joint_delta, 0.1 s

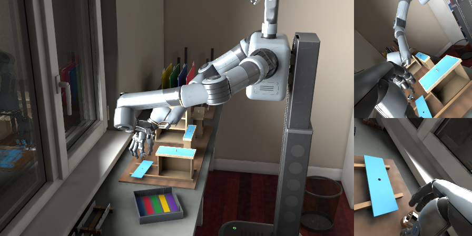R joints 57 12 -86 64 31 -38 54, 593 129 45, -1 0 -100, 82 57 0, 46, tips 17 16 124, 26 78 124, 6 78 125, -13 40 67. L joints 50 76 -59 72 142 -85 -103, 512 359 215, -4 -26 -97, 17 95 -26, 73, tips 16 -2 124, 28 -92 125, 6 -91 125, -13 -40 67. Torso joints 719. Base. Camera 99 1905 967, 17 -91 -37, -98 -18 1

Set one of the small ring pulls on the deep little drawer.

R500501500501499500501494t500505500i500496500m500495500r500500500 L500500500500500500500499t500500500i500500500m500500500r500500500 B500500500
